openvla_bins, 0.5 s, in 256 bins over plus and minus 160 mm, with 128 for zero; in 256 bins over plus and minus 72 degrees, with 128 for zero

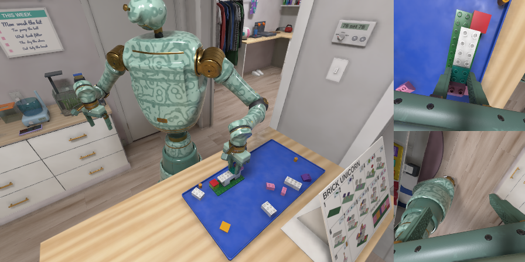R -521 -29 970, 4 79 62, -95 -17 27, 110. L 163 167 789, 1 81 58, -56 -48 68, 31. Base. Camera 686, -3 -80 -60

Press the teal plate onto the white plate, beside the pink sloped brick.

128 128 128 128 128 128 255 128 130 131 128 128 128 0 128 128 128
